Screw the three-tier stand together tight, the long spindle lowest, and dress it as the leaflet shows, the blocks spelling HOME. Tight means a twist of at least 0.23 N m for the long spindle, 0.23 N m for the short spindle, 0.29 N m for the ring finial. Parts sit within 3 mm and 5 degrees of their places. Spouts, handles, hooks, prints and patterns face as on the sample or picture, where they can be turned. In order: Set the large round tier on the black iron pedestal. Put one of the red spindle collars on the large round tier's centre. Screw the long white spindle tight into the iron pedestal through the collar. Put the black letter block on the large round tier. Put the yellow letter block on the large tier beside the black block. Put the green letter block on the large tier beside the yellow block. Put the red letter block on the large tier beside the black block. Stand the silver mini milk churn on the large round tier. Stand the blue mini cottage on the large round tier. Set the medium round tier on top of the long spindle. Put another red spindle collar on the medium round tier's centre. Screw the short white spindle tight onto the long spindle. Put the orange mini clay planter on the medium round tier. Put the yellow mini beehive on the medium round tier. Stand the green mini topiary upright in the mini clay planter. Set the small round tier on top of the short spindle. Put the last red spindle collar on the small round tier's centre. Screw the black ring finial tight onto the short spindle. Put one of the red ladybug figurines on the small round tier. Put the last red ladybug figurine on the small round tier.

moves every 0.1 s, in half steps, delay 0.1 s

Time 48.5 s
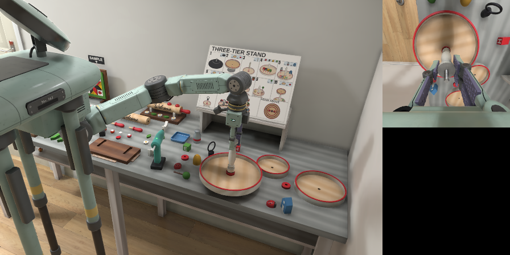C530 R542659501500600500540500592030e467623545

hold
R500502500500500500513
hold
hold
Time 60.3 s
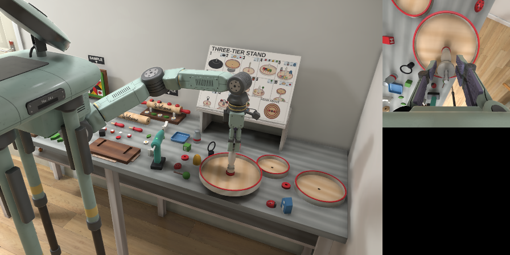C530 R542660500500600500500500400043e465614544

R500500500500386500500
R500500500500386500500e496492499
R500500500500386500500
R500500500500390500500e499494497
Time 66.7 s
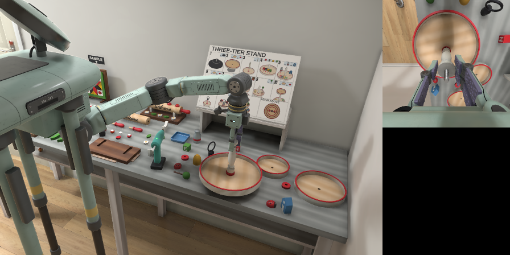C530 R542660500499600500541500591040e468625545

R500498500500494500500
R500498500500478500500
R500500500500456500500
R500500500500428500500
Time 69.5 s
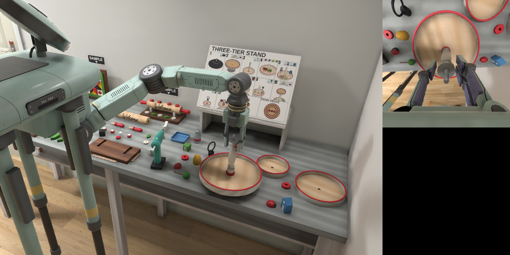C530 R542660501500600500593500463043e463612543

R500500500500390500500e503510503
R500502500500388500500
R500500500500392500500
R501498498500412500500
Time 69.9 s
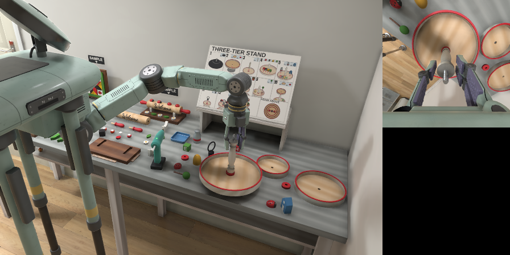C530 R542660500500600500592500540043e463611543

R500500500500436500500
R500500500500466500500
R500500500500486500500
hold
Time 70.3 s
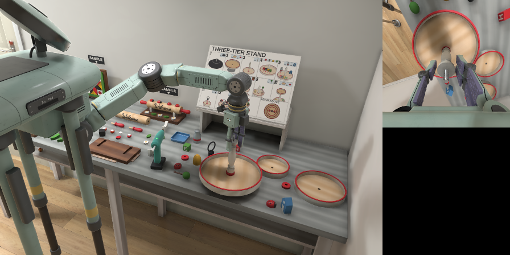C530 R542660500500600500570500572043e463609542

R500500500500500500486
hold
hold
hold
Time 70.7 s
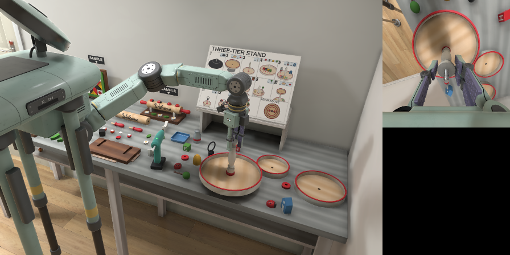C530 R542660500500600500569500572033e463609542

R502500501500504500500
R500500500500522500500
R500500500500544500500
R500500500500572500500
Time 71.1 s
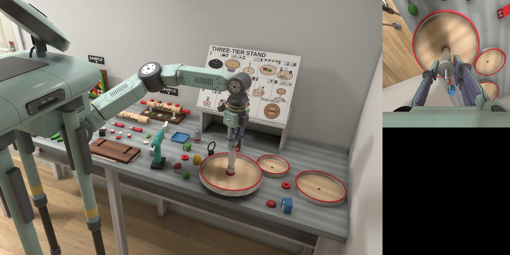C530 R542660500500600500576500565031e463609542

R500500500500596500500
R500500500500608500500
R500500500500614500500
R500500500500612500500
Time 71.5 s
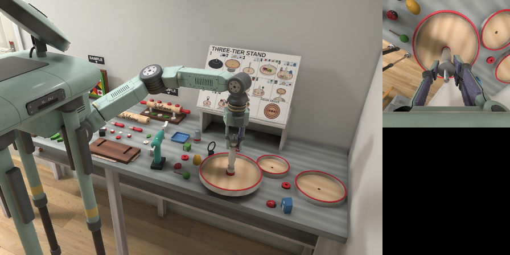C530 R542660500500600500600500503031e464612543

R500500500500612500500
R500500500500612500500
R500500500500612500500
R500500500500614500500
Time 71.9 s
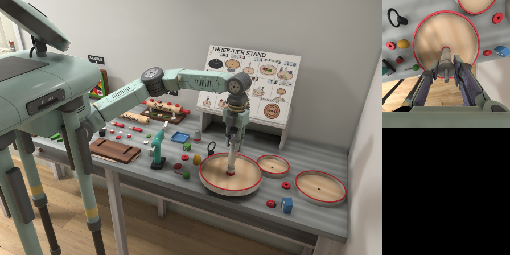C530 R542660500500600500572500431031e465615544

R500500500499612502500
R500500500499610502500
R501500498500610500500
R501500498500612500500
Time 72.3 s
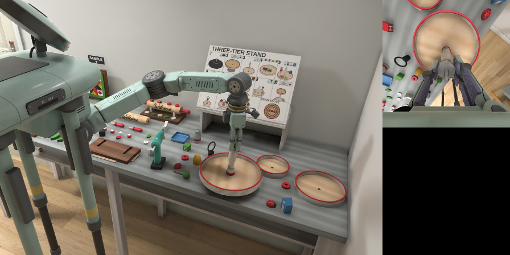C530 R542660501500600500502500400031e466618545

R501500498500614500500
R500500500500610500500
R500500500500612500500
R500500500500612500500
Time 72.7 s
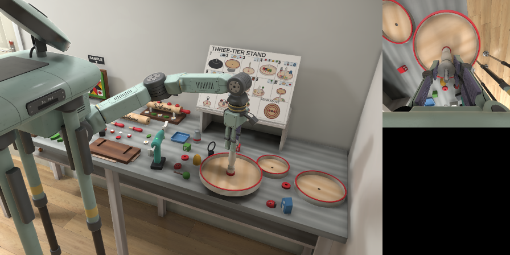C530 R542660500500600500429500429031e467620545

R500500500500612500500
R498500499500612500500
R498500499500612500500
R498500499500610500500
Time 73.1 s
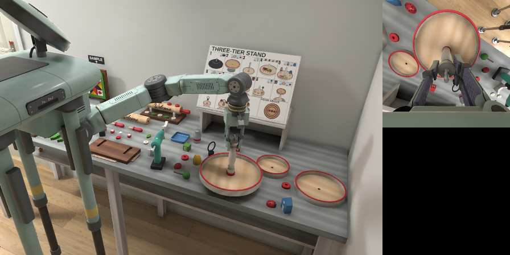C530 R542660500500600500400500501031e467622545

R500500500500612500500e500496500
R500500500500612500500
R499500502500612500500
R499500502500612500500
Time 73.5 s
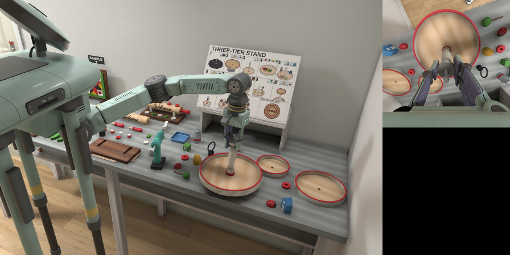C530 R542660500500600500424500565031e467623545

R500500500500492500500
hold
hold
hold
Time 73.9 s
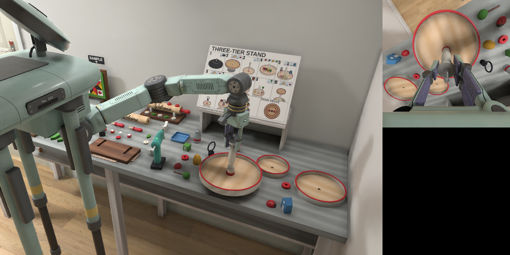C530 R542660500500600500435500576031e467623545

hold
R500500500500500500490
R500500500500500500490
R500500500500500500490
hold
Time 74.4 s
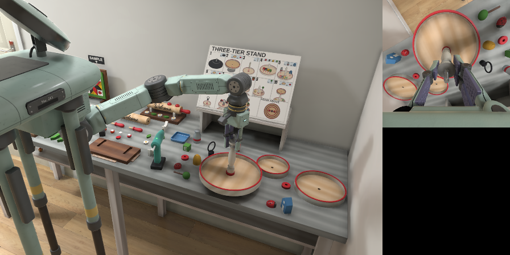C530 R542660500500600500435500576031e467623545

hold
hold
hold
R500504500
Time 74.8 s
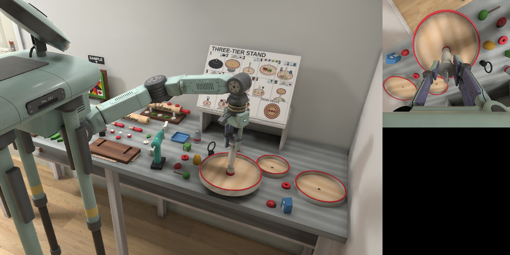C530 R542660500500600500435500576030e467623545

R500510500
R500510500500506500500
R500510500500512500500
R500510500500516500500
R500510500500516500500
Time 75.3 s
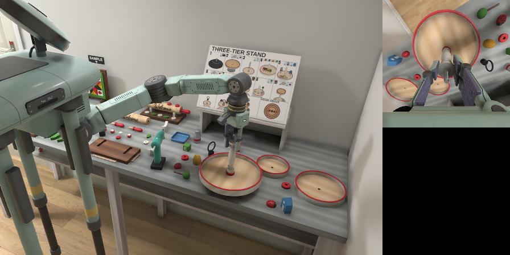C530 R542660500500600500439500579030e467623545

R500510500500512500500
hold
hold
R500512500500516500500
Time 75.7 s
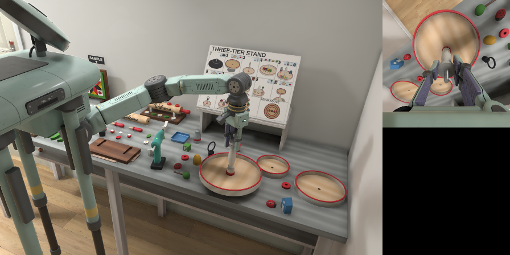C530 R542660500500600500444500583030e467623545

R502514501500530500500
R502514501500536500500
R502514501500536500500
R502514501500526500500
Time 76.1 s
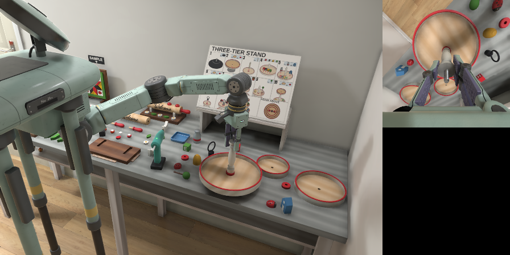C530 R542660500500600500460500592030e467624545

hold
hold
R500514500500508500500
R500514500500516500500
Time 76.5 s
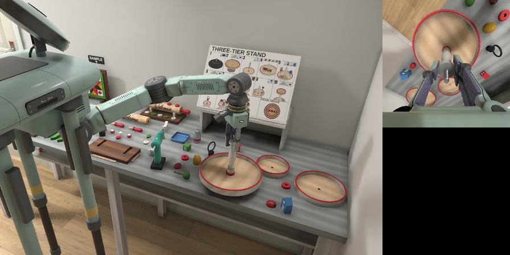C530 R542660500500600500467500594030e468624545

R502514501499520502500
R502514501499518502500
R502514501499512502500
hold
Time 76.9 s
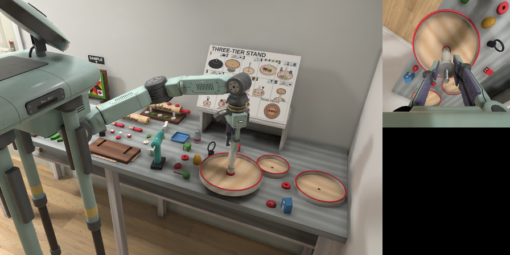C530 R542660500500600500477500597030e468624545

hold
R500514500499510502500
R500514500499516502500
R500514500499520502500
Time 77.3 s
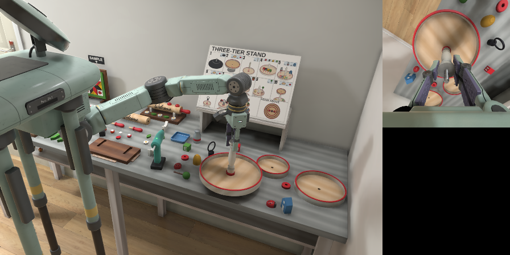C530 R542660500500600500481500598030e468624545

R502514501499518502500
R502514501500512500500
hold
hold
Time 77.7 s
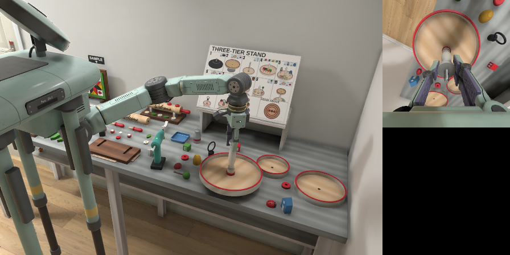C530 R542660500500600500490500599030e468624545

R500514500500510500500
R500514500499516502500
R502514501499520502500
R502514501499518502500
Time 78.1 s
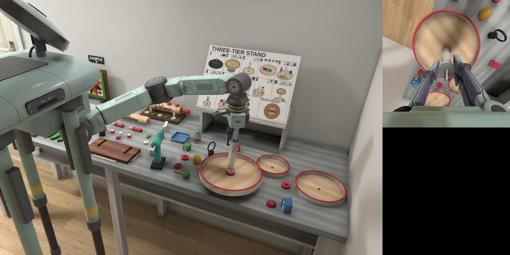C530 R542660500500600500496500600030e468624545

R502514501500514500500
hold
hold
R502502501500500500500
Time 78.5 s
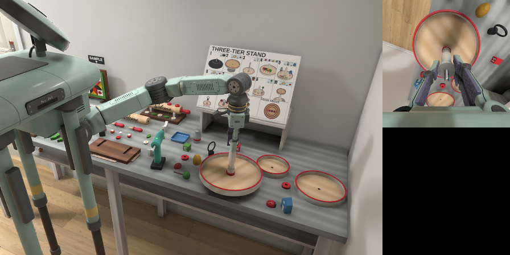C530 R542660500500600500502500600030e468624545

hold
hold
hold
R500502500500500500513
hold
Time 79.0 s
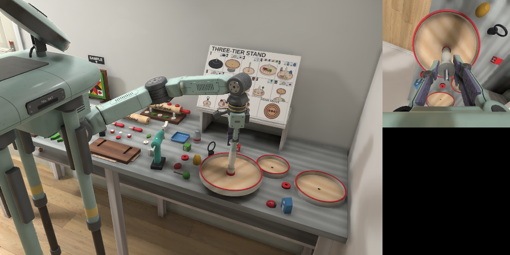C530 R542660500500600500502500600030e468624545

hold
hold
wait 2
R500500500500500500476
R500500500500502500500
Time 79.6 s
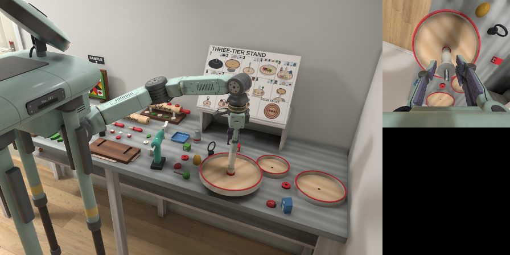C530 R542661500500600500502500600043e468624545

R499504502
R499510502
R500514500
R500518500
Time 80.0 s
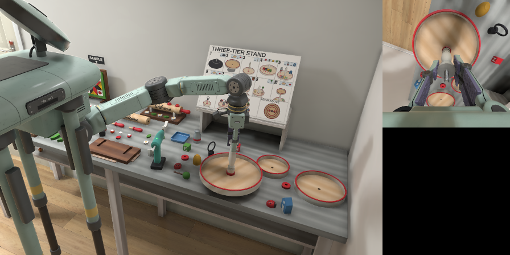C530 R542661500500600500503500600031e468625545

R500520500499508502500
R500520500499516502500
R500520500501520503500
R500520500501522503500
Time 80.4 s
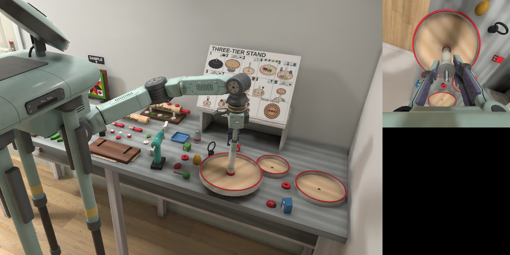C530 R542661500501600500507500600030e468625545

hold
R501520503
hold
hold
R501522503499508502500
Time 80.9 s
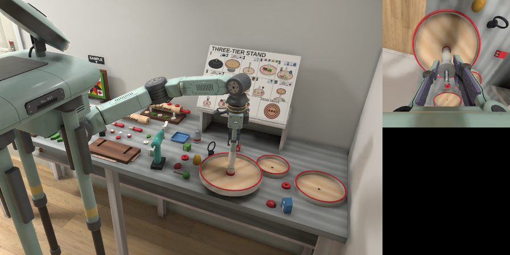C530 R542661500501600500515500599030e468625545

R501524503499512502500
R502524501501514503500
R502526501501514503500
hold
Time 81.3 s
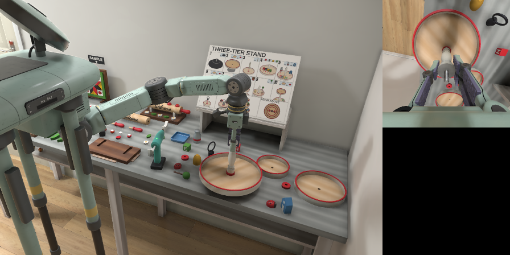C530 R542661500500600500521500598030e468625545

hold
R502502501500500500500
hold
hold
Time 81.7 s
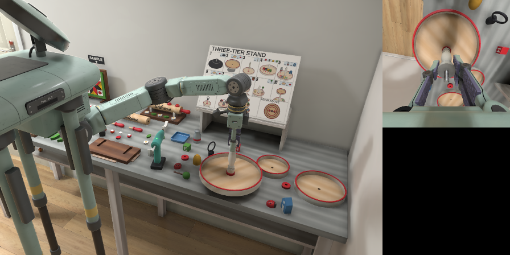C530 R542661500500600500522500597030e468625545

hold
R500502500500500500513
hold
hold
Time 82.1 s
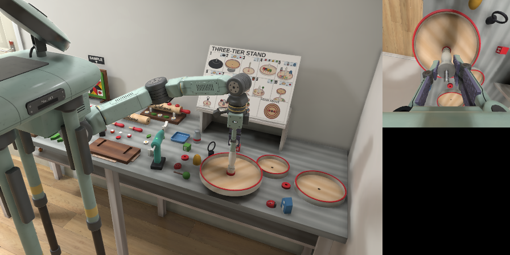C530 R542661500500600500522500597032e468625545

hold
hold
R500500500499504502500
R500498500
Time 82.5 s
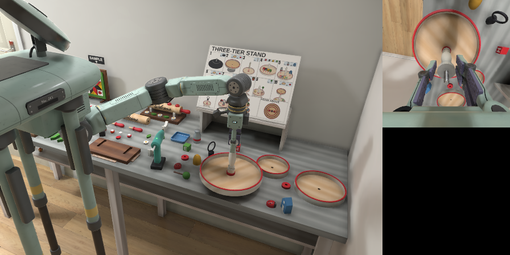C530 R542661500500600500522500597043e468625545

hold
hold
hold
R514498497
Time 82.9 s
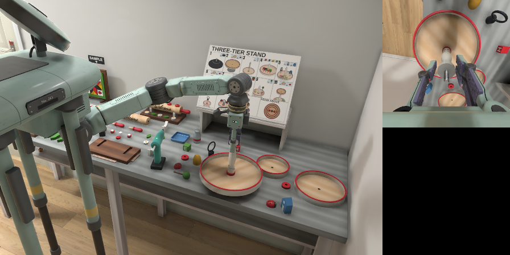C530 R542661500500600499524501597043e468625545

R531498493
R552496488502496501500
R563494488502490501500
R552492499504482501500
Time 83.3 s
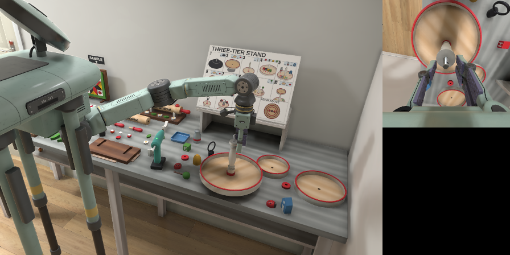C530 R548660499499600500523501597043e471624538

R533490515504472501540
R511484532506466502540
R495480545506462502540
R479480558507460503540
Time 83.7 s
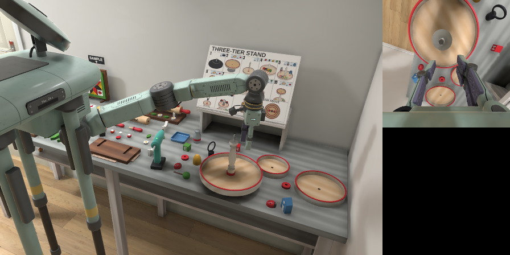C530 R555657503497600502503498600050e475622526

R469480567507460503540
R458478574506460502540
R450476577506460502540
R445478581507462505540
